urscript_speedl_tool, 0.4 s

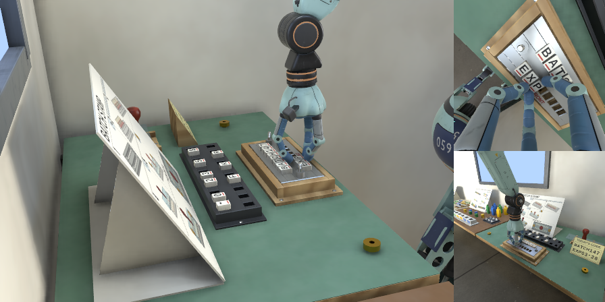R 139 436 1025, 3 100 -3, -60 4 80, 18, tips 0 -9 146, 27 16 148, -9 4 147. Base. Camera 1307, -2 38 92, 100 5 0

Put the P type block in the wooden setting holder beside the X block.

speedl(in_tool([0.000, 0.000, 0.000, 0.00, 0.00, 0.00]), a=5)
rq_move(214)
set_thumb([0.000, -0.004, -0.004])
set_index([0.012, 0.007, 0.001])
set_middle([-0.007, 0.006, 0.002])
set_base([0.000, 0.000, 0.000])
